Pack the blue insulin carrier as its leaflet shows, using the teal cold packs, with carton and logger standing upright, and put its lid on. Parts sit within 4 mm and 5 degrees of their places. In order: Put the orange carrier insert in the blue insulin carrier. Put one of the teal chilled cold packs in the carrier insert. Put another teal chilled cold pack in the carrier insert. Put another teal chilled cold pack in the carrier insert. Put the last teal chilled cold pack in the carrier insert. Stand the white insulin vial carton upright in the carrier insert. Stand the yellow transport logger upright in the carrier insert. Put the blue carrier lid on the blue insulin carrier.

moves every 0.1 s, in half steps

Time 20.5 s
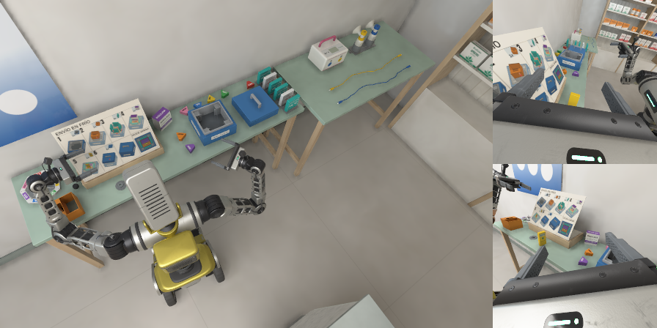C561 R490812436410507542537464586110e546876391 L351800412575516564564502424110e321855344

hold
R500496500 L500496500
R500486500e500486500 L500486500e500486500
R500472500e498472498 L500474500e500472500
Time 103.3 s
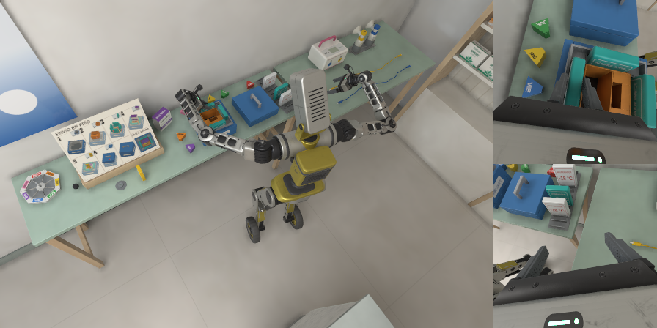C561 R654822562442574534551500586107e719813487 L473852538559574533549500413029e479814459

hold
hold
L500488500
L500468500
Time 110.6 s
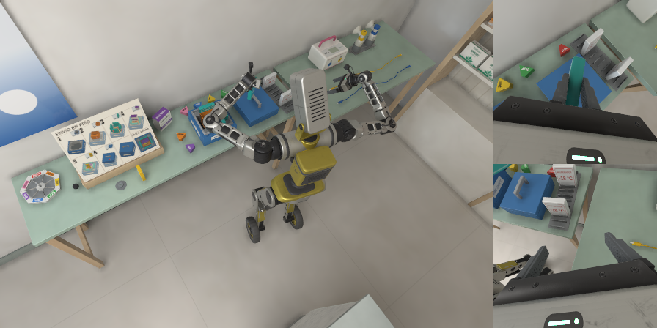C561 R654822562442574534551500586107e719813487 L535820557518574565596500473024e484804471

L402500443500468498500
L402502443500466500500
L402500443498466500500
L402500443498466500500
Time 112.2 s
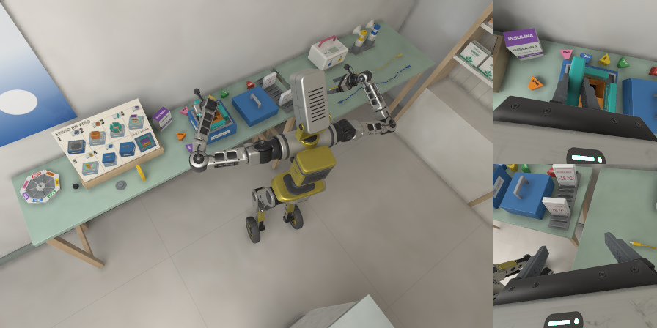C561 R654822562442574534551500586107e719813487 L463824514468574559587500549024e472797412

L500504498
hold
hold
hold
L500518500
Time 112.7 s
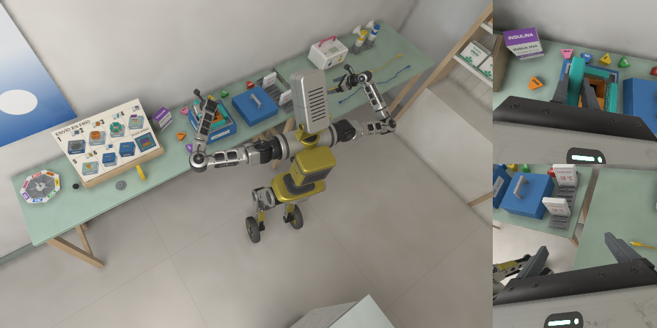C561 R654822562442574534551500586107e719813487 L463825514468574558587500549024e472797411

L500536500500498500500
L500546500
L500546500
L500546500
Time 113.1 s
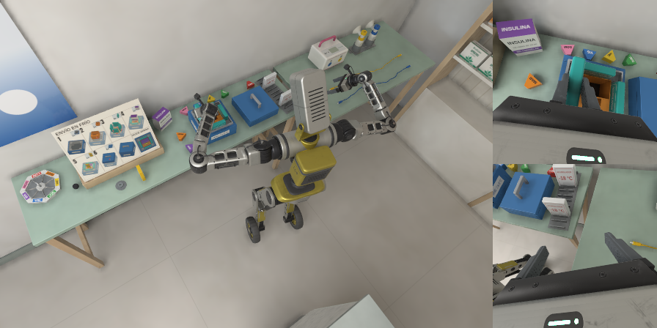C561 R654822562442574534551500586107e719813487 L463833514467574558587500549024e472797411

L502548500
L502548500
L502546498
L500544498
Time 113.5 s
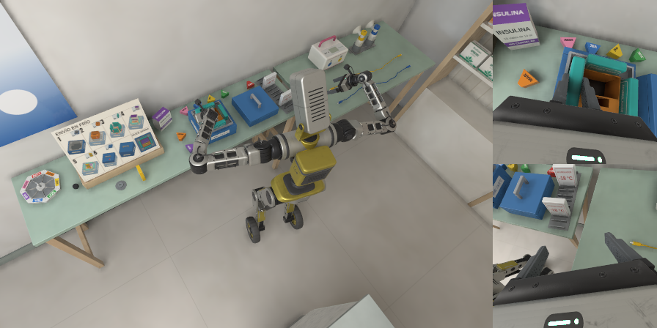C561 R654822562442574534551500586107e719813487 L463844514467574558587500549024e472798411

L500542500
L500530500
L500518500
hold
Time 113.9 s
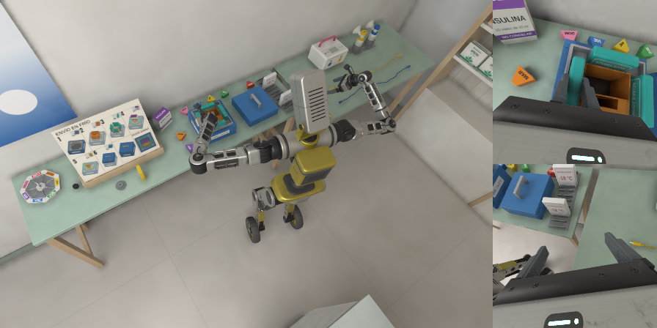C561 R654822562442574534551500586107e719813487 L463852514467574558587500549024e472800412

hold
hold
L500500498500500500513
hold
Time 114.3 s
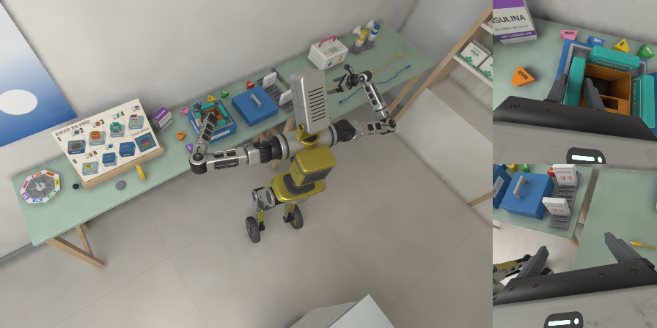C561 R654822562442574534551500586107e719813487 L463852514467574558587500549035e472800412

hold
hold
L500490500
L500470500
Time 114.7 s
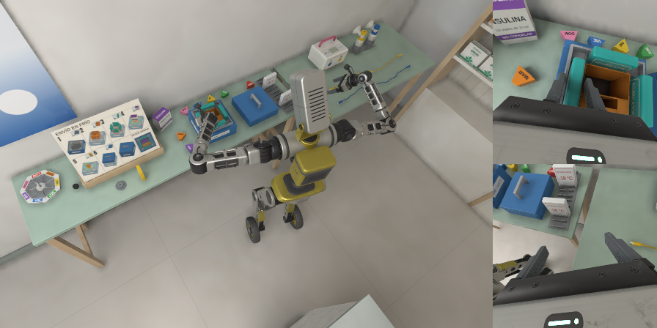C561 R654822562442574534551500586107e719813487 L463850514467574558587500549037e472799411

L498454500
L492446501
L474452503500496500500
L446466504500486500500
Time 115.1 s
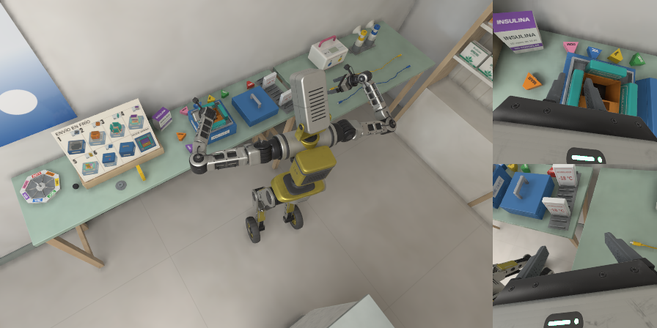C561 R654822562442574534551500586107e719813487 L458840514466574557586500552037e472798411

L421486504500478500540
L403500506500472500540
L397508505500470500540
L395510503500470502537e493510538
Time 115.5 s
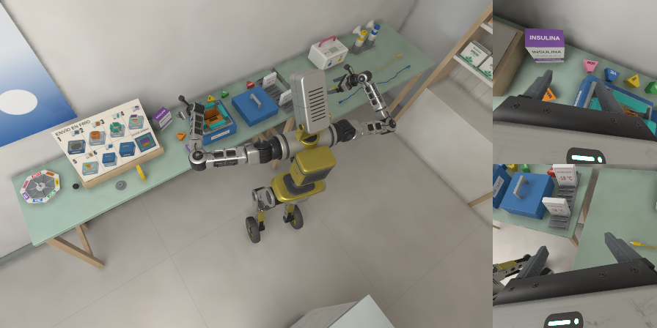C561 R654822562442574534551500586107e719813487 L438840516455575549573500568096e471801416

L397512503500470502500
L399510504500470502500
L413512502500474500500
L433508502500480500500
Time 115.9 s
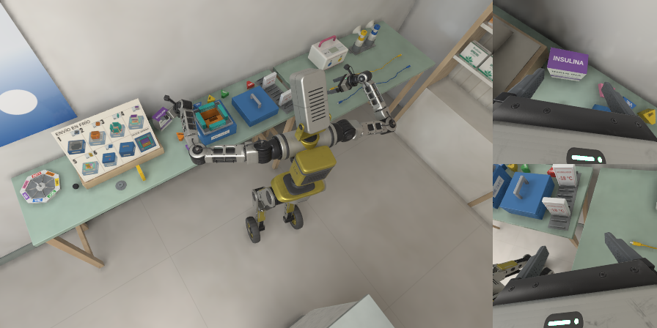C561 R654822562442574534551500586107e719813487 L417843516446575539558499582110e470803426

L454504502500488502500
L472502501
L486502501
L494500501
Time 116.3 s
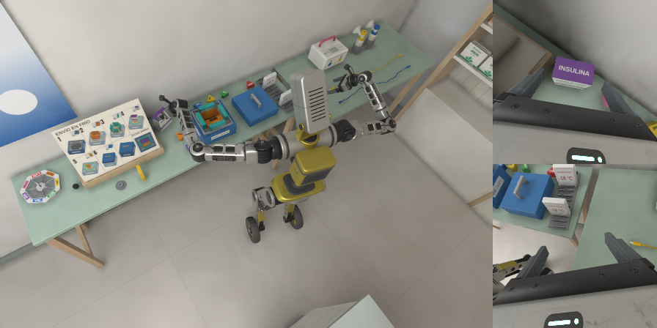C561 R654822562442574534551500586107e719813487 L412843516444574537555500584110e470805430

hold
hold
hold
L489514506
L478528514
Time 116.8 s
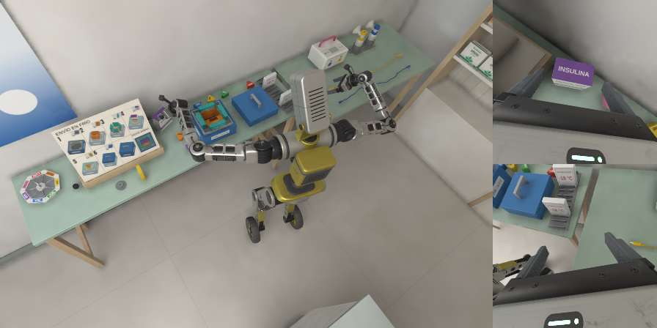C561 R654822562442574534551500586107e719813487 L411844517444574537555500584110e470805431

L473540519
L473542517
L480534512
L487522506
